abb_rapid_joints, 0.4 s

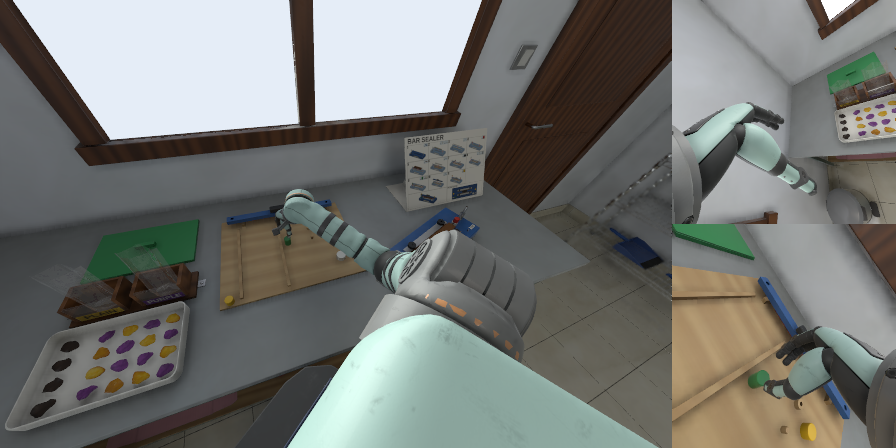R joints 16 32 -1 95 43 -85 49, 507 -380 874, 0 0 -100, 97 -26 0, 34, tips 13 16 104, 20 63 106, 5 62 105. L joints 13 130 20 107 143 -83 56, 387 328 1344, 0 0 -100, -100 0 0, 81, tips 13 10 103, 18 -89 104, 3 -90 105. Torso joints 318. Base. Head -52 44. Camera 71 -64 1449, 40 -57 -72, -79 -62 4
T_ROB_R: MoveAbsJ [16.2,31.9,-1.0,95.2,43.3,-85.5,48.7], vmax, fine, tool0;
T_ROB_R: g_MoveTo 33.8;
T_ROB_R: Set_thumb [12.7,16.2,104.5];
T_ROB_R: Set_index [20.1,62.8,105.7];
T_ROB_R: Set_middle [5.1,62.4,105.2];
T_ROB_L: MoveAbsJ [12.8,130.1,20.3,106.9,143.1,-82.7,55.5], vmax, fine, tool0;
T_ROB_L: g_MoveTo 80.6;
T_ROB_L: Set_thumb [12.7,10.4,103.3];
T_ROB_L: Set_index [17.8,-89.1,104.2];
T_ROB_L: Set_middle [3.4,-89.6,105.2];
Set_torso [318.3];
Set_base [0.0,0.0,0.0];
Set_head [-51.9,44.0];

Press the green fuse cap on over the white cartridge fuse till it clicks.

T_ROB_R: MoveAbsJ [15.7,31.8,-1.0,95.4,43.0,-85.1,48.7], vmax, fine, tool0;
T_ROB_R: g_MoveTo 33.3;
T_ROB_R: Set_thumb [12.4,16.5,104.4];
T_ROB_R: Set_index [20.0,62.3,105.6];
T_ROB_R: Set_middle [5.0,62.3,105.2];
